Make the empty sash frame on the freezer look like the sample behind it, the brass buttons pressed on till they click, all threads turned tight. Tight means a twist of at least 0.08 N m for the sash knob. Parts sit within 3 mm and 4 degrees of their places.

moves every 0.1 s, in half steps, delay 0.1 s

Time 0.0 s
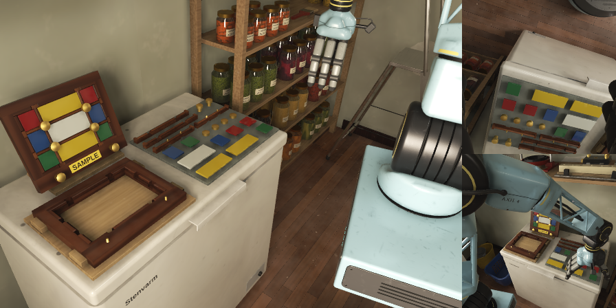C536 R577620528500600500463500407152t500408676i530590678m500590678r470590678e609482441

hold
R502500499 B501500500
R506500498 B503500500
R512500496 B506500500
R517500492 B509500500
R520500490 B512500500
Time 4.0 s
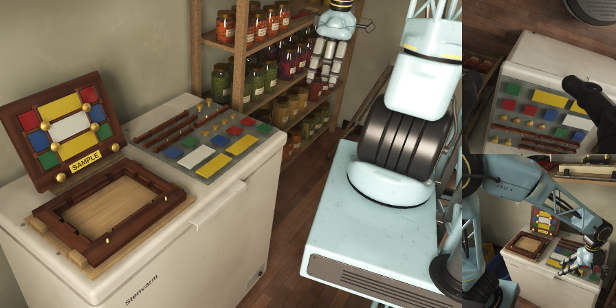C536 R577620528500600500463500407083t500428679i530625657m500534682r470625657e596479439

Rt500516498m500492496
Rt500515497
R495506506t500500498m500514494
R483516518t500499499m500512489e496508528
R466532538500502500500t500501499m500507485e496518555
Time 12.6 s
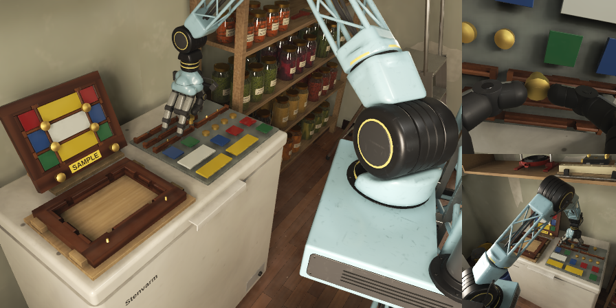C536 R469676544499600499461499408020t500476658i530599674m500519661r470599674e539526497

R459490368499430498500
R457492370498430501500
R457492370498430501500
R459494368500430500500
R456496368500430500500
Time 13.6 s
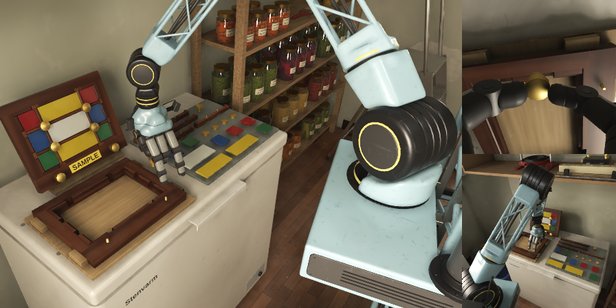C536 R448674477501600499575499434020t500476658i530595676m500519661r470595676e524519482

R459500368500430500500
R459500368498432501500
R457502370498436501500
R458504371498442501500
R461508374498456501500
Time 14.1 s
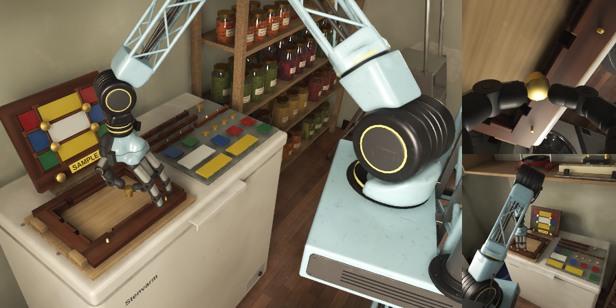C536 R436674441500600500600500492020t500476658i530595676m500519661r470595676e511523473

R463510388498472501500e442524463
R472514413498486501500e450522467
R482516439e464518475
R493510470e481510484
Re494504495
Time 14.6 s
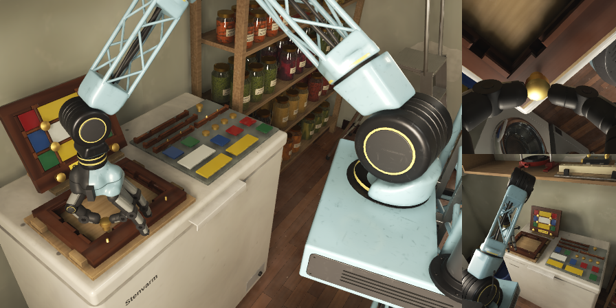C536 R430678421500600500600500506020t500476658i530595676m500519661r470595676e500528466

R498498501
hold
R500500500
hold
hold
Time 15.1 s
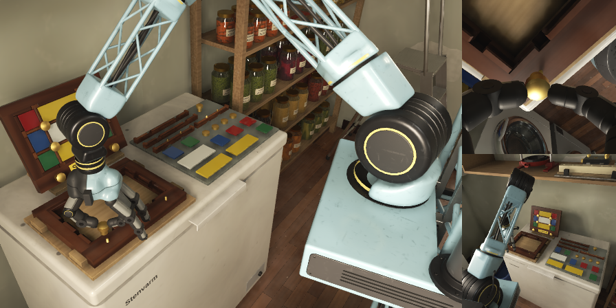C536 R430678421500600499600500505020t500476658i530595676m500519661r470595676e500528466

R505504496503500500500
R508508491
R508512491
R504516499
R501516502
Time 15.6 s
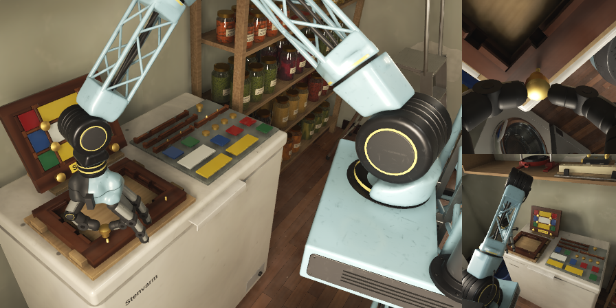C536 R431680420500600501600500505020t500476658i530595676m500519661r470595676e498528464

R500514500
R499510498
R500510500
R500510500
R502508499
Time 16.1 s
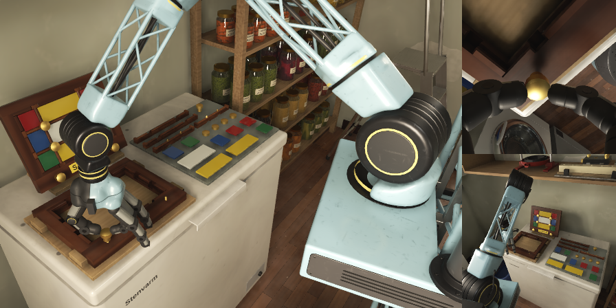C536 R431683420500600500600500505020t500476658i530595676m500519661r470595676e497530464

R500504500
R501502502
hold
hold
R500504500500512500500
R500506500500528500500
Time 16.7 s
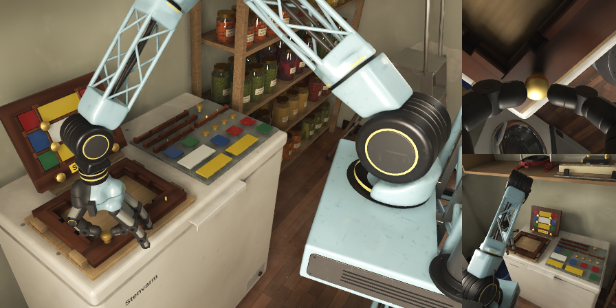C536 R431684420500600500600500503019t500476659i530595676m500519661r470595676e496530464

R502506499500552500500
R502506499502570499500
R502506499502588499500e491484462
R502506499499598498500
R502506499499604498500
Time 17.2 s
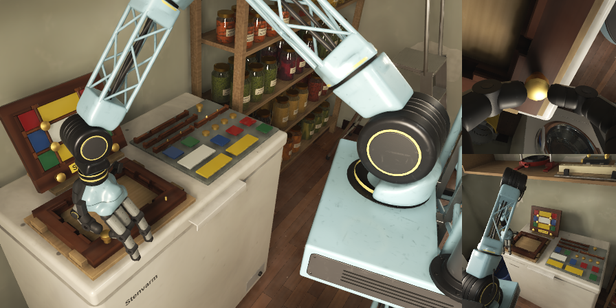C536 R431684419500600501587500452020t500476659i530595676m500518660r470595676e495526456

R502506499500606500500
R502506499502608499500
R502506499502610499500
R502506499499612498500
R502506499500614500500
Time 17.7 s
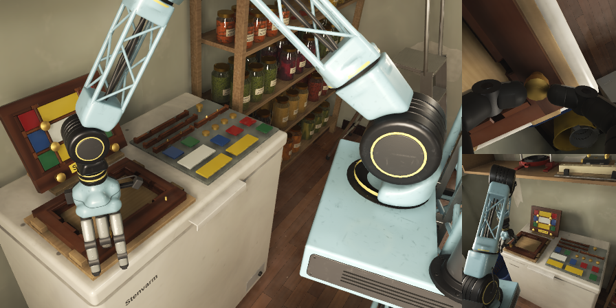C536 R430684419500600500504500400020t500476658i530595676m500518660r470595676e493520442

R502506499500616500500
R502508499502620499500
R502506499500622497500
R503506500499622498500
R503508500500622500500
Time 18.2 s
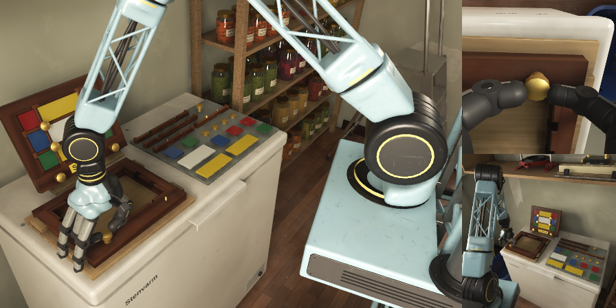C536 R430684419501600499422500437020t500476658i530595676m500519660r470595676e491517427

R503508500502624499500
R503508500502624499500
R503508500502624499500
R503506500502624499500
R503508500502624499500
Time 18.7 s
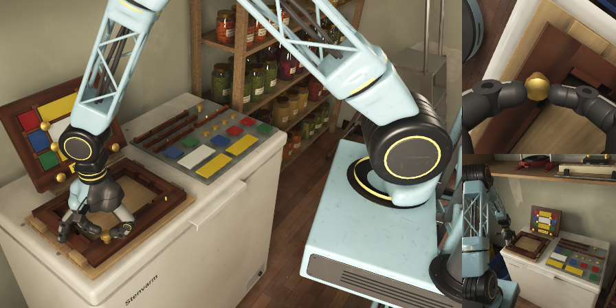C536 R430684420500600499407500538020t500476658i530595676m500519660r470595676e490516412

R503508500500622500500
R503508500500622500500
R503508500502624499500
R503508500502622499500
R504508499502618499500
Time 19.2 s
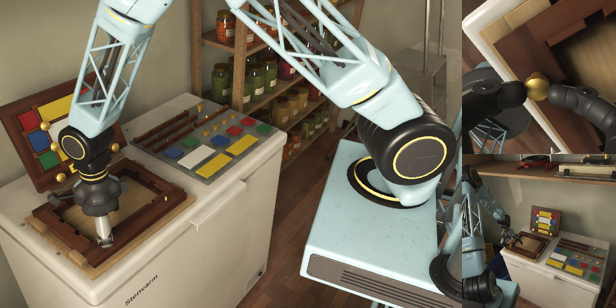C536 R430684420499600500499500600020t500476658i530595676m500519660r470595676e489518396

R503508500500616500500
R503508500502614499500
R503508500502612499500
R503508500502608499500
R503508500500608500500
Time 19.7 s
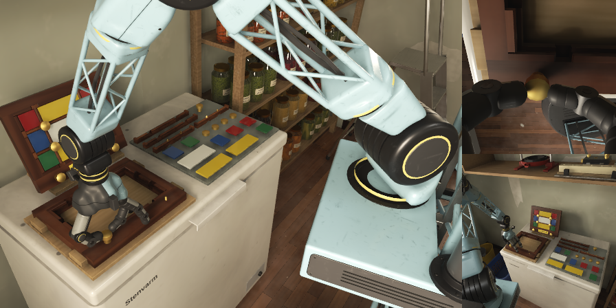C536 R431684420499600500577500564020t500476658i530595676m500519660r470595676e488522380

R503508500500606500500
R503508500502604499500
R503508500502588499500
R503508500502568499500
R503508500500538500500
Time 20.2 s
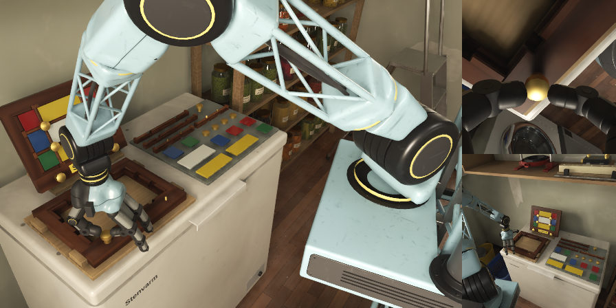C536 R431684419500600501599501486020t500476658i530595676m500519660r470595676e487528367

R504508502499516498500
hold
hold
R501506502500498500500t500507497m500490496
R500506500500494500500t500502499m500497499
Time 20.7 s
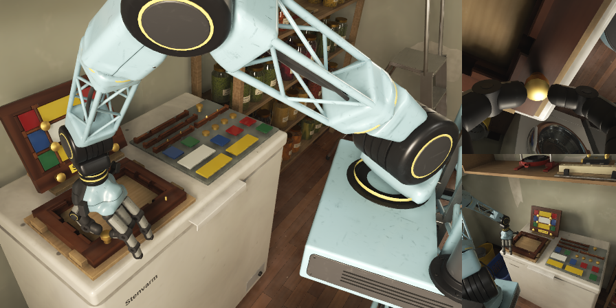C536 R431684419500600500597500474020t500476658i530595676m500519660r470595676e487528367

R499506498499492498500t500499500m500501500
R499506498499486498500
R500504500500470500500t500498500
R500504500500452500500m500502501
R501502502500426500500t500496500m500504501
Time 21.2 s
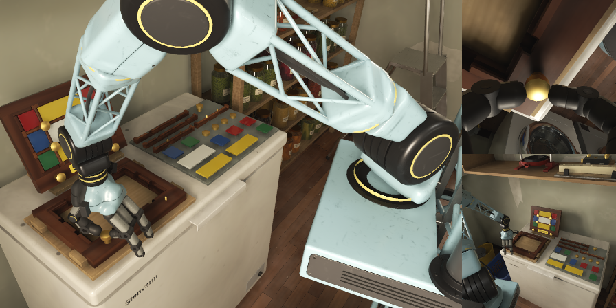C536 R431684419500600500599500490022t500474658i530595676m500520660r470595676e487527370

R498502501498408501500t500494500i500511494m500508500r500511494
R500500503498396501500i500517491m500507500r500517491
R500500503500394500500t500499500i500517490m500503500r500517490
R500498500500392500500t500502500i500515490r500515490
R500498500500390500500i500513490r500513490
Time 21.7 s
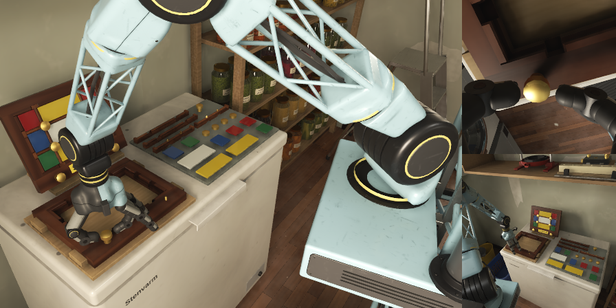C536 R431685419500600501568499574033t500470658i530614665m500527660r470614665e487521383

R500498503498388501500i500510492r500510492
R498500501497384500500i500506495r500506495
R498500501499382498500
R499500498500380500500i500502499r500502499
R499498498498378501500
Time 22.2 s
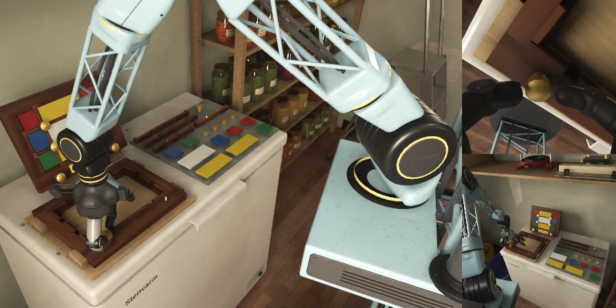C536 R430685420500600501482499598032t500472658i530624658m500526660r470624658e488518399

R500500500498376501500
R498500501497376500500
R499500498499378498500
R499500498500378500500
R502500499498376501500
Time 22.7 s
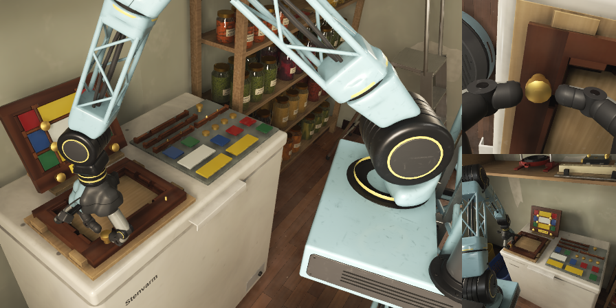C536 R430685419500600501402500520032t500472658i530625657m500526660r470625657e489516415

R502500499498376501500
R501500502500376500500
R502500499500378500500
R502500499499380498500
R503500500499382498500
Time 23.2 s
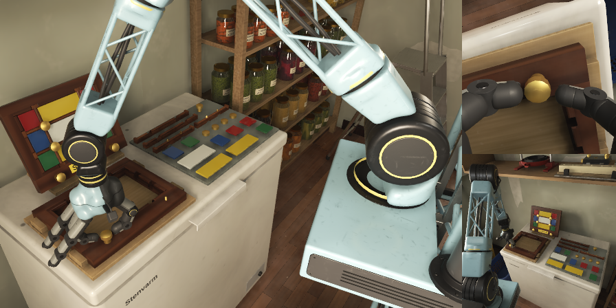C536 R430685419500600500429500429032t500472658i530625657m500526660r470625657e491518431

R501500502498384501500e506514558
R502500499498386501500
R502500499498388501500
R503502500500390500500
R501500502500394500500
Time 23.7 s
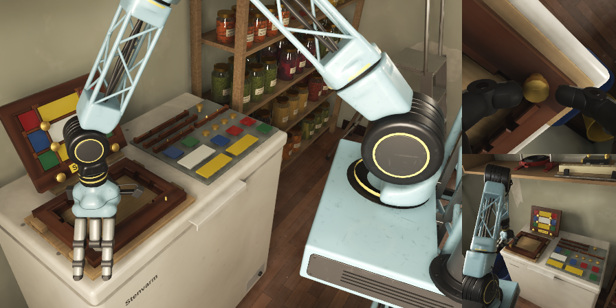C536 R431685419500600500532500405032t500472658i530625657m500526660r470625657e493522445

R500500500500396500500
R501500502500396500500
R501500502500396500500
R501500502498398501500
R500500500498408501500
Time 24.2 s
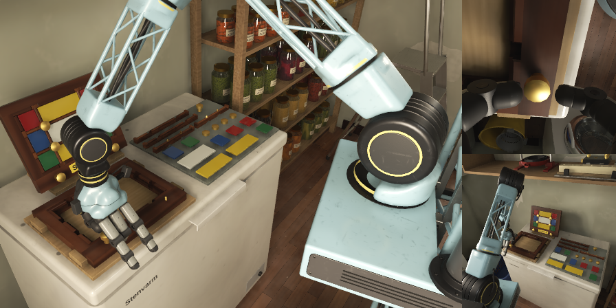C536 R431685419500600500591500459032t500472658i530625657m500526660r470625657e495528459

R501500502500424500500
R500500500500450500500
R500500500500476500500
hold
hold
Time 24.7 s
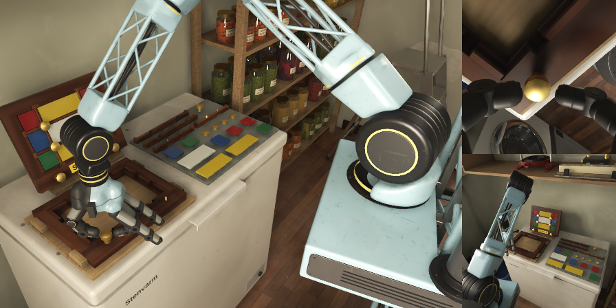C536 R431685420500600500600500506032t500472658i530625657m500526660r470625657e496531465

hold
hold
R500498500500504500500t500504500m500496500
Rt500505500m500495500
R502498499500506500500m500495500
R500500500500508500500t500503500m500495500
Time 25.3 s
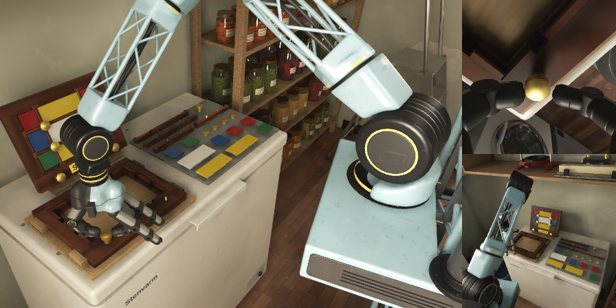C536 R431684419500600500600500503023t500475658i530625657m500522660r470625657e496531464

R500500500500516500500t500498500m500495500
R500500500499526498500m500495500
R502500499500546500500t500501499m500497499
R499500498500568500500t500503498i500497502m500496497r500497502
R499500498500586500500t500505499i500496504m500495498r500496504
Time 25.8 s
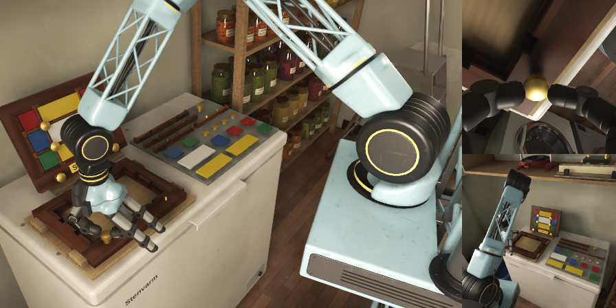C536 R431684419500600500596500472020t500475658i530624658m500518660r470624658e495528460

R499500498500596500500t500504499i500494505r500494505
R500500500500600500500i500493506m500495498r500493506
R500502500502604499500t500505498m500493497
R500502500500606497500i500495504r500495504
R500502500500608500500t500506498m500492497
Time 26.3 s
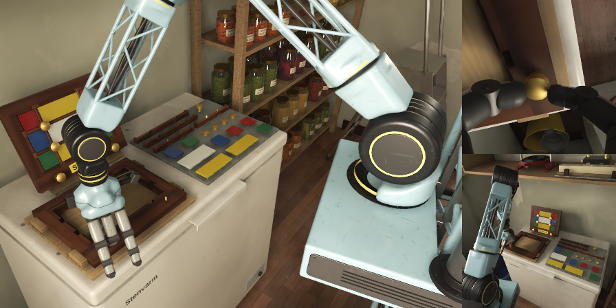C536 R430684419500600500539500408020t500475658i530615665m500518660r470615665e493522446

R502502499500610500500i500497502m500491496r500497502
R502502499500612500500t500507497i500497502m500490496r500497502
R502502499500614497500i500496502m500489495r500497502
R503502500502616499500t500508497i500495503r500495503
R503502500502620499500t500508496i500494504m500488494r500495503
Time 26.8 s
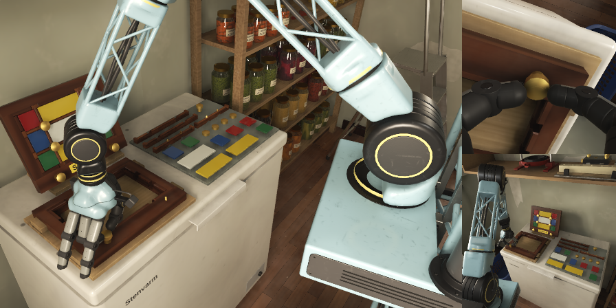C536 R430684419500600500444500417020t500475658i530609669m500518660r470610668e491518431

R503502500500620500500t500509496i500492505m500487494r500494504
R503504498500622500500m500486493r500493504
R503504498500622500500
R503504498502620499500t500509495i500496502r500496502
R503502498502620499500r500496502
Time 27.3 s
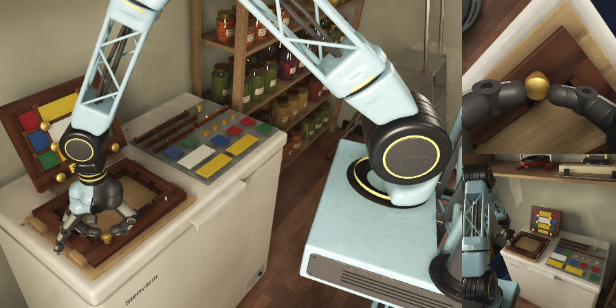C536 R430684420500600500402500519020t500476658i530601674m500519660r470602673e490516416

R503502498502620499500i500497501r500496502
R503502498500622500500i500497501r500496502
R502504496500622500500i500497501r500497501
R502504496502620499500i500496501r500497501
R502502496502620499500
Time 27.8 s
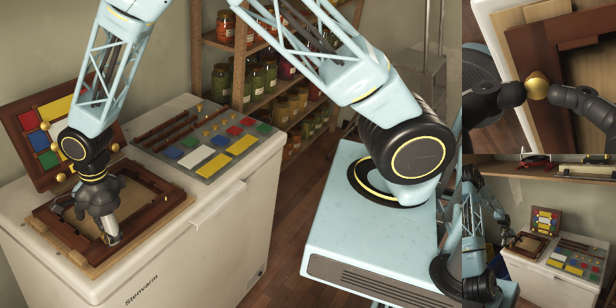C536 R430684420500600500459500591020t500476658i530596676m500519660r470596676e489517400

R502502496500618500500
R502504496500616500500
R500504497500616500500
R499502496500616497500
R499502496500614497500
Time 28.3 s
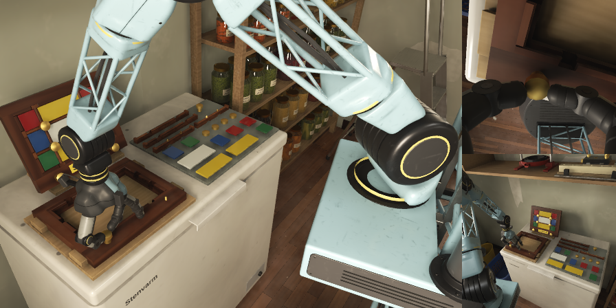C536 R431684420500600500557500582020t500476658i530594676m500519660r470596676e488521385

R499504496502610499500
R500504497500608500500
R499502498500606500500
R499502498500600500500
R499502498502584499500
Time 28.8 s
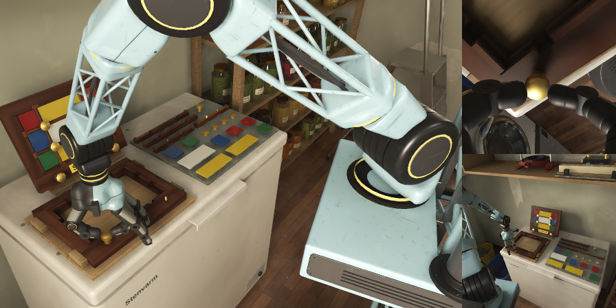C536 R431684419500600500600500494020t500476658i530594676m500519660r470596676e487527371

R499502498502560499500
R500502500500530500500
R500502500500510500500
hold
hold
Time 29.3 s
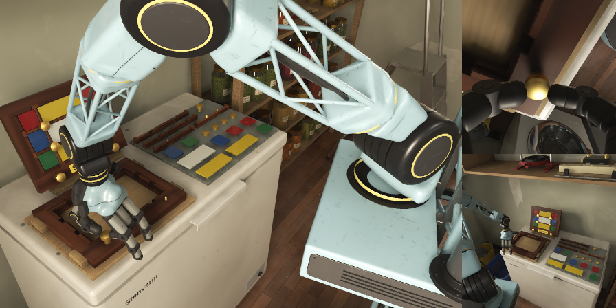C536 R431684419500600500596500474020t500476658i530594676m500519660r470596676e487529366

R500504500500496500500t500508496m500488495r500499500
R498506501500494500500t500503498m500495498
R498506501500490500500t500499500m500500501r500501500
R500506500500486500500m500501500r500501500
R501504502500470500500t500498500
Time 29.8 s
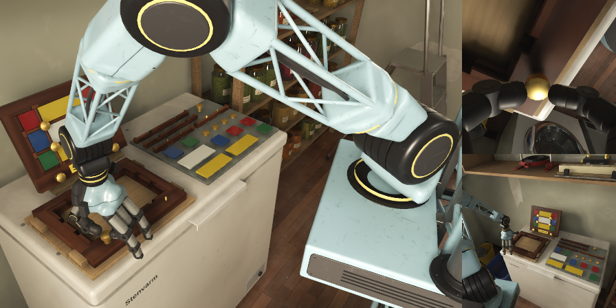C536 R431684419500600500598500481021t500475658i530594676m500519660r470596676e487529367

R501504502500450500500m500501500
R500504503500424500500t500497500i500504498m500504500r500503498
R500502503500406500500t500495500i500510495m500507500r500509495
R500500503500396500500t500496500i500515492m500507500r500517490
R500500500500394500500t500499500i500520488m500504500r500516490
